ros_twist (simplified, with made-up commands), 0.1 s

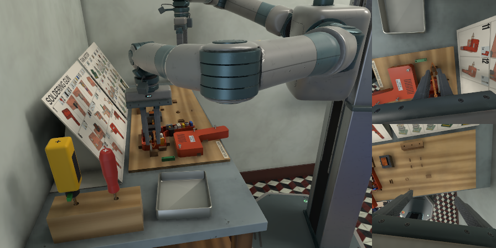R 556 -205 219, 0 0 -100, 0 -100 0, 128. L 583 307 67, 0 0 -100, 96 28 0, 22. Base. Camera 367 1041 475, 13 -89 -43, -99 -13 -3

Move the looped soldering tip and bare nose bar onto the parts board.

right_twist: {linear: {x: -0.001, y: 0.004, z: 0.001}, angular: {x: 0.00, y: 0.00, z: 0.00}}
right_gripper: {position: 0.128}
left_twist: {linear: {x: -0.084, y: -0.187, z: 0.069}, angular: {x: 0.00, y: 0.00, z: 0.00}}
left_gripper: {position: 0.011}
cmd_vel: {linear: {x: 0.000, y: 0.000}, angular: {z: 0.00}}
